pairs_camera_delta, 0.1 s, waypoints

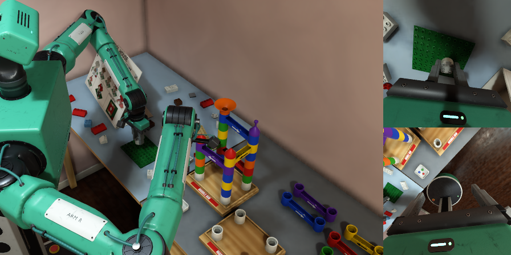R -35 139 1165, -2 76 65, 8 65 -76, 110. L -225 50 1732, -2 76 65, -70 -48 54, 30. Base. Camera 1234, 2 -76 -65

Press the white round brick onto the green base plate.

R: position x=+0 y=+0 z=+0 | L: position x=+8 y=-26 z=+65 rotation rx=+0.1 ry=+3.4 rz=+2.8 grip=-10 | base forward=+0 left=+0 turn_left=+0.0
